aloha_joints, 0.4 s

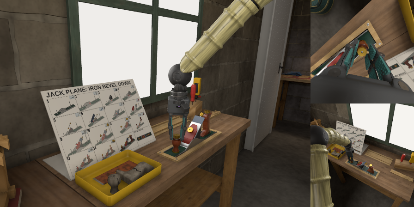R joints 129 -8 -5 90 14 -40 75, 828 -182 85, 0 1 -100, 99 13 0, 29. Torso joints 681. Base. Camera 773 658 426, 17 -95 -26, -98 -18 3
[2.244, -0.143, -0.081, 1.565, 0.247, -0.698, 1.314, 0.26, 0.681, 0.000, 0.000, 0.000]

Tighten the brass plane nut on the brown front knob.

[2.245, 0.003, 0.078, 1.565, -0.090, -0.684, 0.644, 0.26, 0.681, 0.000, 0.000, 0.000]
